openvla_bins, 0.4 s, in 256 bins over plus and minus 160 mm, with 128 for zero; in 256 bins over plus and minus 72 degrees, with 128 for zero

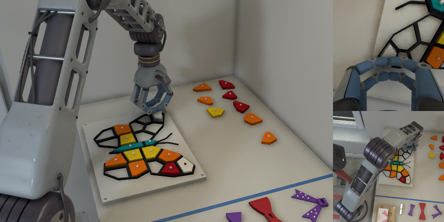R -39 -4 1225, 5 85 52, -81 34 -48, 0, tips 18 -8 130, 18 8 130, -18 6 129, -18 -6 130. Base. Camera 1468, -5 -85 -52

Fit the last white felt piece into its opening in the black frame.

129 130 130 128 128 128 0 128 128 129 128 128 128 128 128 128 128 128 128 128 128 128
